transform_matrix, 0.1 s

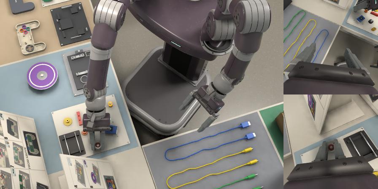R 614 68 26, 50 43 -75, 65 -76 0, 24. L 342 285 105, 65 -14 -74, -28 -96 -7, 94. Base. Camera 905 416 1521, -34 -21 -92, -61 79 4
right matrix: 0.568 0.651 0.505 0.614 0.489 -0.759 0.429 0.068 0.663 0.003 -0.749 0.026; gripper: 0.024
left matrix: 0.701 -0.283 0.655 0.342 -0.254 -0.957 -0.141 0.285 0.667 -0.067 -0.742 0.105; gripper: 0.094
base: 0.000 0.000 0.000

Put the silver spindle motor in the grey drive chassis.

right matrix: 0.567 0.651 0.505 0.613 0.489 -0.759 0.429 0.067 0.663 0.004 -0.749 0.045; gripper: 0.000
left matrix: 0.700 -0.283 0.656 0.342 -0.255 -0.957 -0.141 0.286 0.667 -0.068 -0.742 0.105
